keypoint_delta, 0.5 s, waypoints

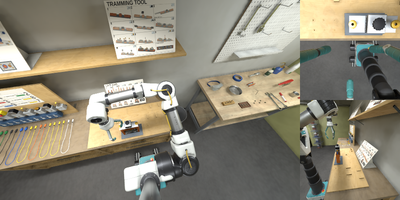R -253 723 200, 0 100 0, 95 0 -32, 89, tips 0 -51 200, 45 26 200, -44 26 200. Base. Camera 1075, 0 84 54, 100 0 0

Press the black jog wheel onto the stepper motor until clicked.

R482500473495499502504500498t500499500i500500500m500500500 B500500500
